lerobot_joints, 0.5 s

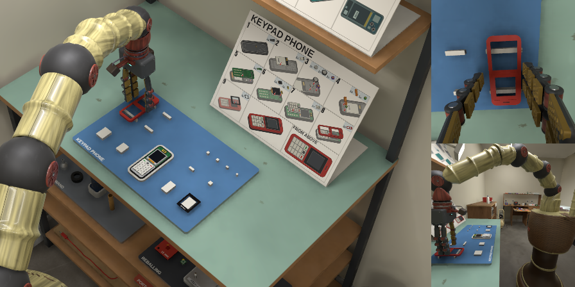R joints -30 55 15 51 0 59 29, 712 402 55, 0 0 -100, -3 100 0, 57. Torso joints 259. Camera -156 -689 1502, 48 44 -76, 70 -71 3
{"j1.pos": -30.5, "j2.pos": 55.0, "j3.pos": 15.3, "j4.pos": 50.6, "j5.pos": -0.1, "j6.pos": 58.6, "j7.pos": 29.1, "grip.pos": 44, "t1.pos": 258.6}

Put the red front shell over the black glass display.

{"j1.pos": -30.8, "j2.pos": 55.6, "j3.pos": 15.4, "j4.pos": 50.4, "j5.pos": -0.1, "j6.pos": 58.0, "j7.pos": 29.3, "grip.pos": 44, "t1.pos": 258.6}
